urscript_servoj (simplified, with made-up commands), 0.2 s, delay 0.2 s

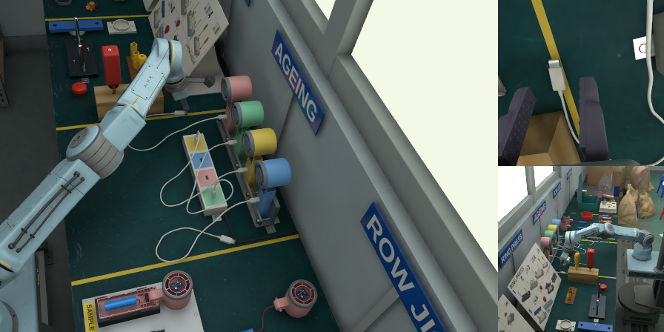R joints -31 66 54 30 149 -102 90, 637 466 73, 31 0 -95, -5 -100 -1, 41. Torso joints 345. Base. Camera 365 -483 1033, 31 56 -77, 94 -30 16
servoj([-0.5365, 1.1486, 0.9498, 0.5286, 2.5921, -1.7822, 1.5687])
rq_move(111)
set_torso([0.345])
set_base([0.000, 0.000, 0.0000])

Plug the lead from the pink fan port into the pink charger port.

servoj([-0.5016, 1.1931, 1.0069, 0.6331, 2.4776, -1.6989, 1.6162])
rq_move(97)
